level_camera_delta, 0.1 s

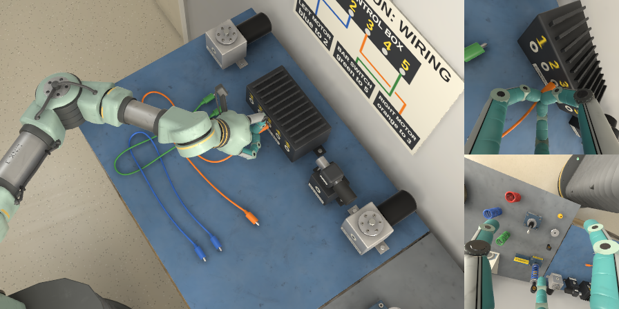R 90 973 -95, 0 100 0, -39 0 92, 142, tips 0 -82 147, 71 41 147, -71 41 147. L 53 1216 539, 54 76 36, 63 -65 42, 1, tips 0 7 130, 9 -4 134, -8 -4 134. Base. Camera 1256, 0 93 37, 100 0 0

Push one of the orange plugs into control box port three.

R501500501 L510498507500500499499t500495497i485507489m513507489 B500500500
